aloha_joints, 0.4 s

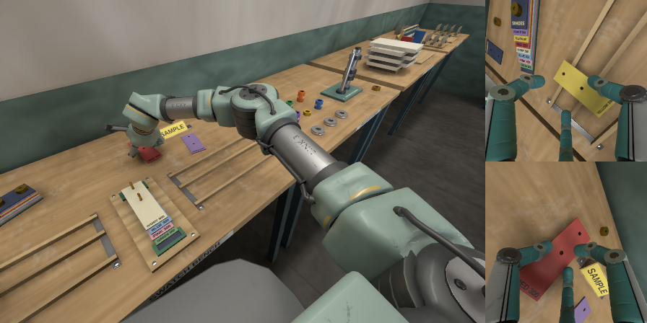R joints 93 13 -103 62 -127 60 -87, 759 -57 34, 62 12 -78, 55 -77 32, 41, tips 0 -31 146, 19 11 144, -26 19 146. L joints 120 68 -118 133 -137 88 -69, 467 333 79, 50 7 -87, -30 -92 -25, 72, tips 0 44 146, 38 -22 146, -38 -22 147. Torso joints 222. Base. Camera 97 -43 465, 63 -40 -67, -53 -85 0
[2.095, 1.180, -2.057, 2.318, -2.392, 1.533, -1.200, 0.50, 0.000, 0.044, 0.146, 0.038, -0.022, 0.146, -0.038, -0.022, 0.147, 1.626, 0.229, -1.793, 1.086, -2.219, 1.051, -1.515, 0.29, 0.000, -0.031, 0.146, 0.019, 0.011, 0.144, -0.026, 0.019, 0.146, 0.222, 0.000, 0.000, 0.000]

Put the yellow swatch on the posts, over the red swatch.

[2.095, 1.180, -2.057, 2.319, -2.393, 1.534, -1.200, 0.51, 0.000, 0.044, 0.146, 0.038, -0.022, 0.146, -0.038, -0.022, 0.146, 1.755, 0.309, -1.812, 1.358, -2.258, 1.188, -1.381, 0.19, 0.000, -0.026, 0.145, 0.018, 0.011, 0.143, -0.020, 0.012, 0.144, 0.222, 0.000, 0.000, 0.000]
